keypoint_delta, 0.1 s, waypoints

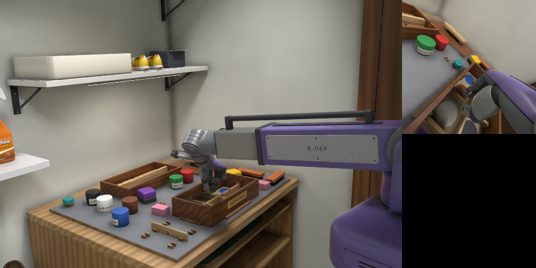R 17 466 1201, 2 100 5, 47 -5 88, 17, tips 15 31 122, 24 63 123, 6 64 123, -8 31 78, -18 32 70. Base. Camera 535, -1 22 98, 100 3 0

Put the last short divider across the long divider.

R492479488500499501500499501t500500500i500500500m500500500r500500499l500500501 B499499500
